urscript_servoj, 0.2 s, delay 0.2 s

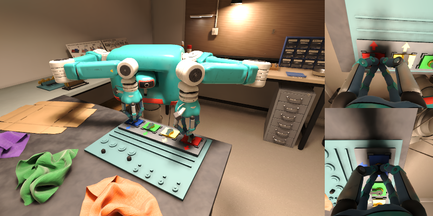R joints 97 20 -69 97 93 -93 -21, 369 40 858, 0 0 -100, -47 88 0, 12, tips 0 -12 124, 13 0 124, 0 14 124, -13 0 124. L joints 76 68 -55 108 -86 98 -2, 459 279 874, 1 -1 -100, 51 -86 1, 10, tips 0 12 122, 9 0 122, 0 -12 122, -8 0 122. Torso joints 305. Base. Camera 954 319 1221, -86 -22 -46, -23 97 -3
servoj([1.6959, 0.3487, -1.2107, 1.6965, 1.6176, -1.6266, -0.3683]) # right
rq_move(230) # right
set_thumb([0.000, -0.012, 0.124]) # right
set_index([0.013, 0.000, 0.124]) # right
set_middle([0.000, 0.014, 0.124]) # right
set_ring([-0.013, 0.000, 0.124]) # right
servoj([1.3337, 1.1804, -0.9684, 1.8851, -1.4999, 1.7034, -0.0404]) # left
rq_move(234) # left
set_thumb([0.000, 0.012, 0.122]) # left
set_index([0.009, 0.000, 0.122]) # left
set_middle([0.000, -0.012, 0.122]) # left
set_ring([-0.008, 0.000, 0.122]) # left
set_torso([0.305])
set_base([0.000, 0.000, 0.0000])

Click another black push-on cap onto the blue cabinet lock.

servoj([1.7168, 0.3541, -1.2150, 1.6954, 1.6388, -1.6204, -0.3673]) # right
rq_move(201) # right
set_thumb([0.000, -0.020, 0.123]) # right
set_index([0.019, 0.000, 0.123]) # right
set_middle([0.000, 0.020, 0.123]) # right
set_ring([-0.020, 0.000, 0.123]) # right
servoj([1.4482, 0.9048, -1.0354, 1.6402, -1.5641, 1.7300, 0.1570]) # left
rq_move(198) # left
set_thumb([0.000, 0.020, 0.123]) # left
set_index([0.020, 0.000, 0.123]) # left
set_middle([0.000, -0.021, 0.123]) # left
set_ring([-0.019, 0.000, 0.123]) # left
set_torso([0.306])
set_base([0.000, 0.000, 0.0002])
